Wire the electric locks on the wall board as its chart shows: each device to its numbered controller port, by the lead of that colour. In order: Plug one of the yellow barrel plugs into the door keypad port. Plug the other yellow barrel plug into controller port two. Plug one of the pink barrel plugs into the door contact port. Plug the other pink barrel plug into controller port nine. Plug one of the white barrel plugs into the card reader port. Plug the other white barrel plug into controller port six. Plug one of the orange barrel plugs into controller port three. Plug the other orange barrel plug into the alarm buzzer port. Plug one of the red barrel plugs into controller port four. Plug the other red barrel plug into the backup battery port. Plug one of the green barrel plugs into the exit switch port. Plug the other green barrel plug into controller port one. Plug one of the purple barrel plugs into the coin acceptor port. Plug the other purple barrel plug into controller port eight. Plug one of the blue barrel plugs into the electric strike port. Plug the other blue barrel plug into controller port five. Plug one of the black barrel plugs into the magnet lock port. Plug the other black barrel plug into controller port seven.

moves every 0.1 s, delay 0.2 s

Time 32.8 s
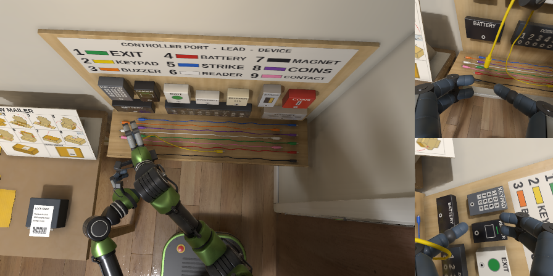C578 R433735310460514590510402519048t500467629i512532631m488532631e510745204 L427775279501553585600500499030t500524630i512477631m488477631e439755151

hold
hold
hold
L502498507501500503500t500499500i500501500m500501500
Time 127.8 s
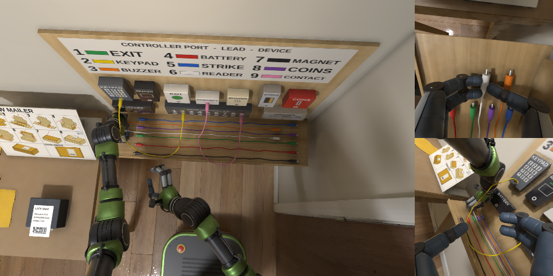C578 R444773278441521578547430554048t500467630i512532631m488532631e537757175 L407815327500600500505500600005t500513629i512490631m488491631e421742225

L498470481501503512500
L498469479501504513500
L497469479502504513500
L497469479502504513500
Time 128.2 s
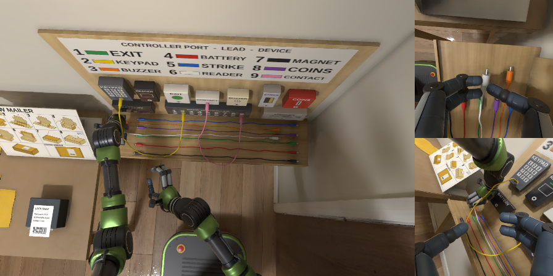C578 R444773278441521578547430554048t500467630i512532631m488532631e537757175 L406807322490599501508499600005t500513629i512490631m488491631e424746218

L497469479501504513500
L497469479501504513500
L497469479501504514500
L498468480502504514500
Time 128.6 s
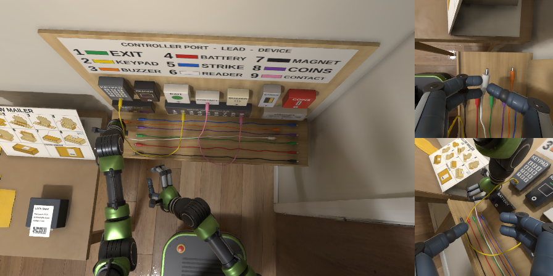C578 R444773278441521578547430554048t500467630i512532631m488532631e537757175 L404795315473596505514499599005t500513629i512490631m488491631e427751208

L498465481502503514500
L499459484504502513500
L500454487505501512500
L501450490506500511500
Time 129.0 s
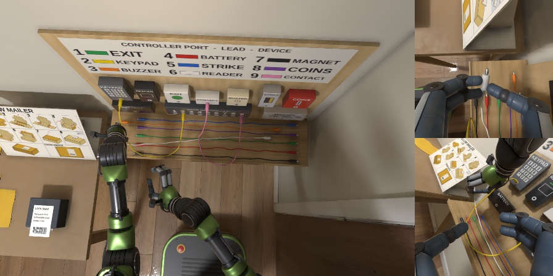C578 R444773278441521578547430554048t500467630i512532631m488532631e536757175 L403784309459591509518499598005t500513629i512490631m488491631e429753202

L501449491506499511500
L501448492506499511500
L501447492506499512500
L501447491506500512500
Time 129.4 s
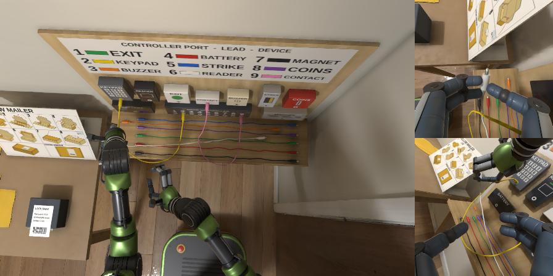C578 R444773278441521578547430554048t500467630i512532631m488532631e536757175 L403769306449585514519495598005t500513629i512490631m488491631e430754200

L501448491506500511500
L501448491506500511500
L501448491507499511500
L501448491507499512500
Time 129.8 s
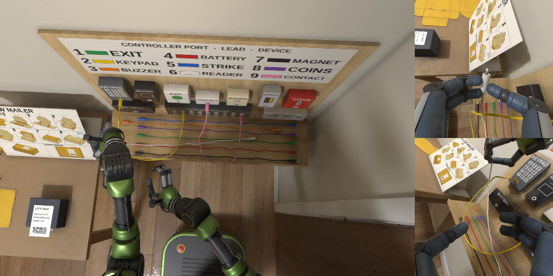C578 R444773278441521578547430554048t500467630i512532631m488532631e536757175 L403752303438576520520491598005t500513629i512490631m488491631e432754200

L501448491507499512500
L501448491506499512500
L501451492506499511500
L500465494
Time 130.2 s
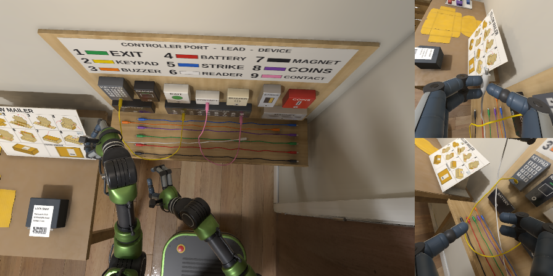C578 R444773278441521578547430554048t500467630i512532631m488532631e536757175 L403734301429565525521486597005t500513629i512490631m488491631e433753202

L500481496502500504500
hold
hold
hold
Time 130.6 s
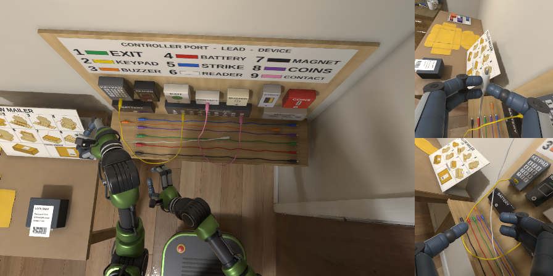C578 R444773278441521578547430554048t500467630i512532631m488532631e536757175 L403721299422557528522483596005t500513629i512490631m488491631e435752205

hold
hold
hold
hold
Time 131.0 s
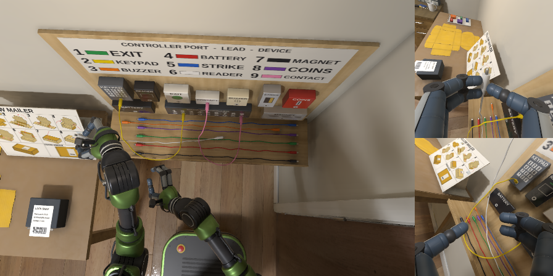C578 R444773278441521578547430554048t500467630i512532631m488532631e536757175 L402721299422557528522483596005t500513629i512490631m488491631e435752205

hold
hold
hold
hold
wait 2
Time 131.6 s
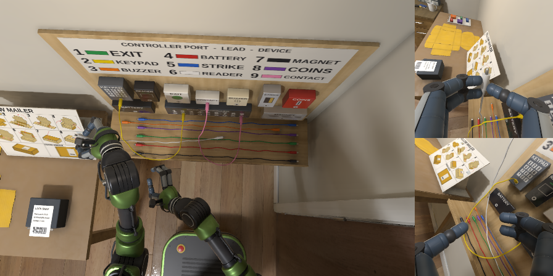C578 R444773278441521578547430554048t500467630i512532631m488532631e536757175 L402721299422557528522483596005t500513629i512490631m488491631e435752205

hold
hold
hold
hold
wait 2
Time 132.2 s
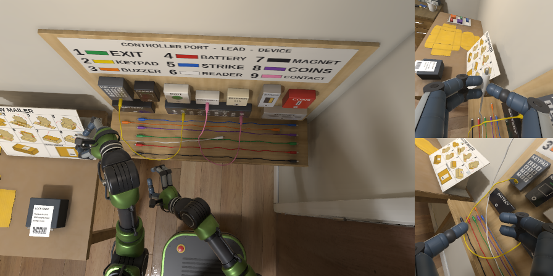C578 R444773278441521578547430554048t500467630i512532631m488532631e536757175 L402721299422557528522483596005t500513629i512490631m488491631e435752205

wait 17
R490489507498500503500
R480478515497499506500
R472469522495498508500
R470467524495498509500
R469466524495498509500
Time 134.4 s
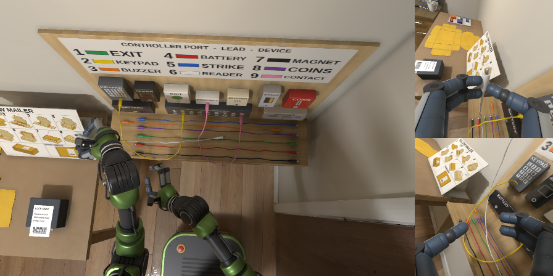C578 R440769281440520577549433556048t500467630i512532631m488532631e532756180 L403721299422557528522483596005t500513629i512490631m488491631e435752205

R469467523495498509500
R469469524495498508500
R470474525496498507500
R471484528
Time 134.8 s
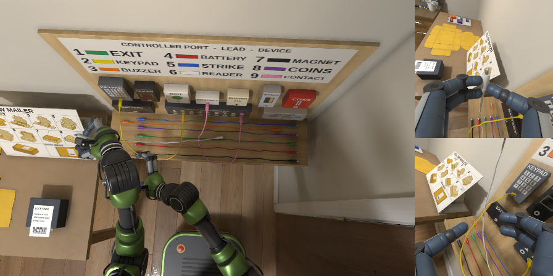C578 R429759290436519575554442561048t500467630i512532631m488532631e524753192 L402721299422557528522483596005t500513629i512490631m488491631e435752205

R471493529
R472500530
R472502530500500501500 L501500499500500499500
R473503531 L500503499499503494500
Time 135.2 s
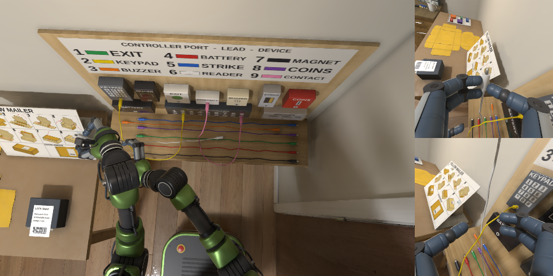C578 R419754299434518573556447563048t500467630i512532631m488532631e516747202 L402721299422557528522483596005t500513629i512490631m488491631e435752205

R476502529501500499500 L499508499497506487500
R490499520504501495500 L497511498496508483500
R505496508508501490500 L497512498496508481500
R517494500512502487500 L497512498496509480500
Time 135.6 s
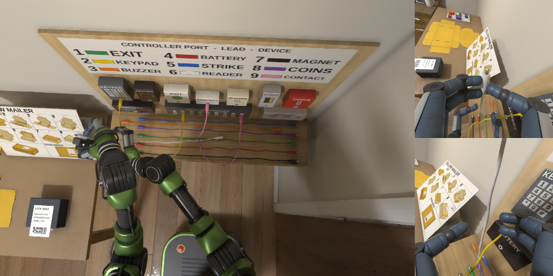C578 R410755309434517573557447563048t500467630i512532631m488532631e509742210 L402722299427562529524483596005t500513629i512490631m488491631e434752205

R522493497513502486500 L498512498495509480500
R523494497513502485500 L498513498495509480500
R522493498513502485500 L498514499495509480500
R522493498513502485500 L499516499494509480500
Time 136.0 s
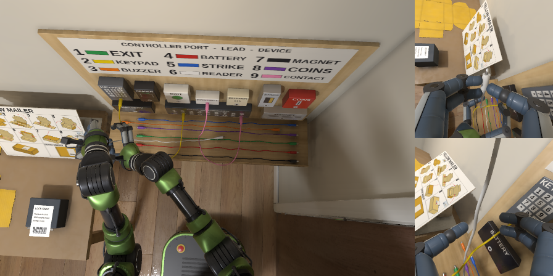C578 R413754311437517576550433556048t500467630i512532631m488532631e510742210 L401727299446578532529482594005t500513629i512490631m488491631e430752207

R522492497513502485500 L501518500494509481500
R521487497512503486500 L505522499492509482500
R519482497511505486500 L510525499492509484500
R517477498509506486500 L512527499491509485500
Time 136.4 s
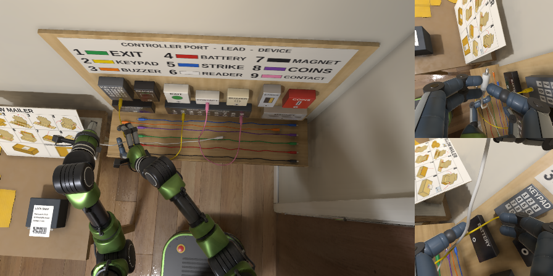C578 R421751311442515580536417542048t500467630i512532631m488532631e512745205 L401734299471591531535480592005t500513629i512490631m488491631e423750209

R516476499508507487500 L513528500491508486500
R516475499507507487500 L513529500491508486500
R515475499508507487500 L513529501491508486500
R515474499508506487500 L513529500491508486500
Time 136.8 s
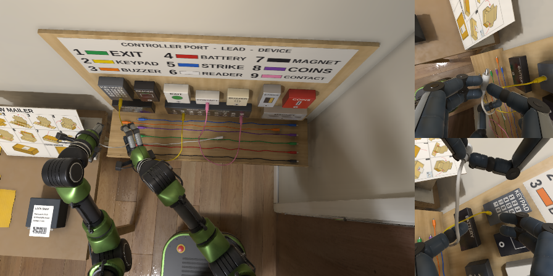C578 R427745310448515584525409532048t500467630i512532631m488532631e512745204 L405743299488596524540483590005t500513629i512490631m488491631e421750209

R514476499507506488500 L513528500491508486500
R511482499505505491500 L513528500491508486500
L513527500492508487500
L509520500494506491500
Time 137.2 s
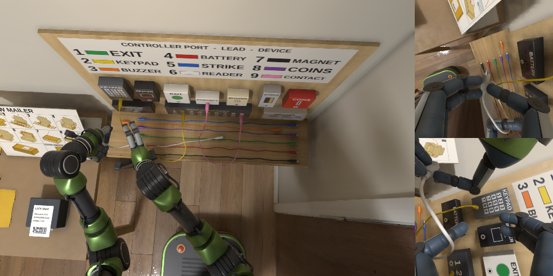C578 R432736311458514590512403521048t500467630i512532631m488532631e510745204 L410754300508599512547485587005t500513629i512490631m488491631e419750210

L505510499497503495500
hold
hold
hold
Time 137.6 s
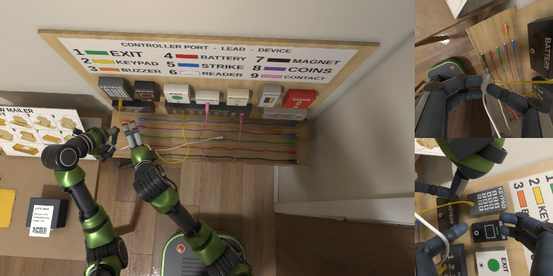C578 R433735311460514591510402519048t500467630i512532631m488532631e510745204 L413760300518598505551486585005t500513629i512490631m488491631e418749210

hold
hold
R501499498
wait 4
Lt500500499i500500498m500499499
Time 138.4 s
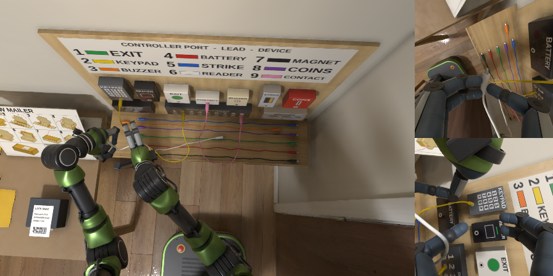C578 R433735310460514591510402519048t500467630i512532631m488532631e510745204 L413761300519598505551486585005t500513629i512490631m488491631e418749210

Lt500506500i500493499m500491500
Rt500500499 Lt500511500i500488499m500487500
Lt500510501m500488501
Rt500499500 Lm500493500
Rt500500501
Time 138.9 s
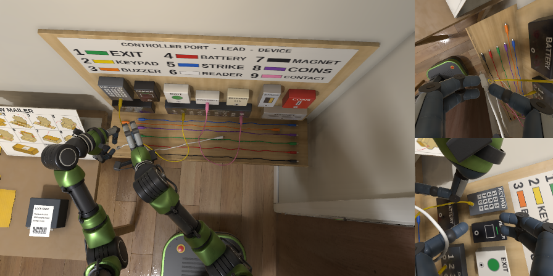C578 R433735310460514591510402519048t500467629i512532631m488532631e510745204 L413761300519598505551486585021t500520629i512482630m488482631e418749210

hold
L501499498501501501500m500499500
L501500493509506505500
L500502487518511510500
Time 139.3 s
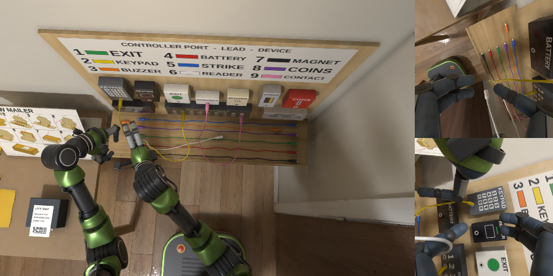C578 R433735310460514591510402519048t500467630i512532631m488532631e510745204 L413761300519598505551486585029t500524630i512477630m488478631e418749210

L500503482525515514500
L499503481528515517500
L499503480528514519500
L499503481528513520500
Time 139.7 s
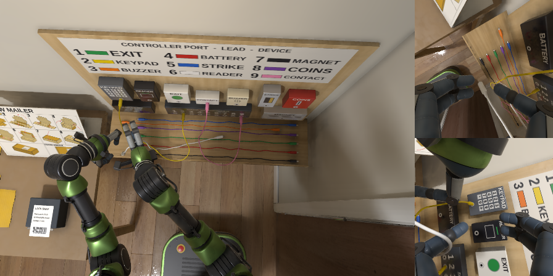C578 R433735311460514591510402519048t500467630i512532631m488532631e510745204 L412761297511598519561478577030t500524630i512477630m488477631e421753202

L500505480527513521500
L503506480527513522500
L510511479524516522500
L519515479520520522500
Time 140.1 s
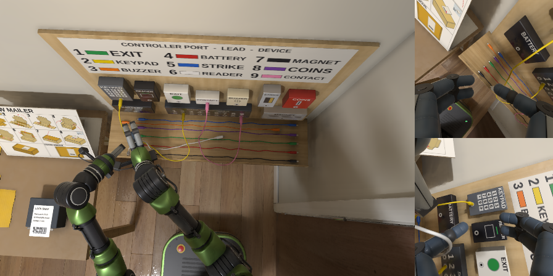C578 R433735310460514591510402519048t500467630i512532631m488532631e510745204 L412763292495587549577472557030t500524630i512477630m488477631e428757182

L527519479517524521500
L531522479516527519500
L533524479516528518500
L532524480517527516500
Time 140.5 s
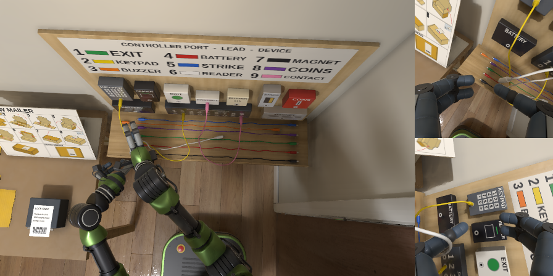C578 R433735310460514591510402519048t500467630i512532631m488532631e510745204 L416767285488570571593483532030t500524630i512477630m488477631e435757163

L524517485512519511500
hold
hold
L502500499501501500500
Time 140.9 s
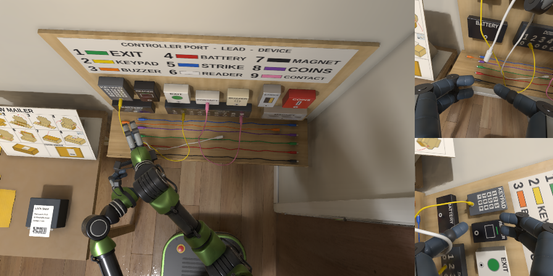C578 R433735310460514591510402519048t500467630i512532631m488532631e510745204 L427775279500554584600499500030t500524630i512477630m488477631e439755151

L501499500
hold
hold
hold
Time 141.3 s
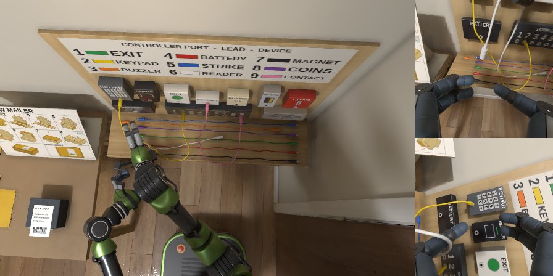C578 R433735310460514591510402519048t500467630i512532631m488532631e510745204 L428775279501553585600500499030t500524630i512477630m488477631e439755151

L501497506501500502500t500499500
L500495514501500504500i500501500m500501500
L500493520502500506500
L501493521502500506500
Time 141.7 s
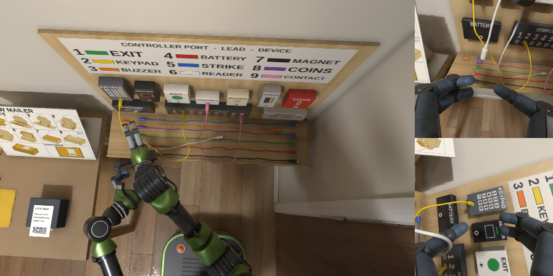C578 R433735310460514591510402519048t500467630i512532631m488532631e510745204 L428775280501553585600500499030t500524630i512477630m488477631e439755152

L501493521502500506500
L501493520502500505500
L501494514501500504500
hold
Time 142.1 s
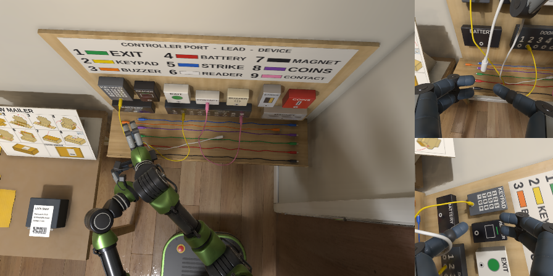C578 R433735310460514591510402519048t500467630i512532631m488532631e510745204 L427773287498551586600507499028t500523630i512478630m488478631e436756157

hold
hold
hold
hold
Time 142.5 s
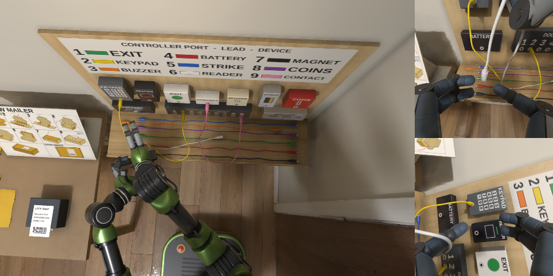C578 R433735310460514591510402519048t500467630i512532631m488532631e510745204 L427772291496550586599510499028t500523630i512478630m488478631e435757161

L501499504501500502500t500499500
L502499509501500503500i500501500m500501500
L503500513501500504500
L503500514500500505500
L503500515500500505500
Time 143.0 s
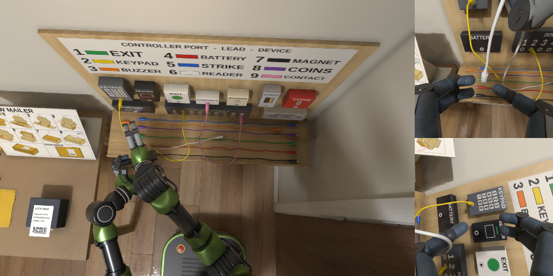C578 R433735310460514591510402519048t500467630i512532631m488532631e510745204 L428772293495550587599512499027t500522630i512479630m488478630e434757161

L503499513500501505500
L502499509
L502499504
L502499501501500501500
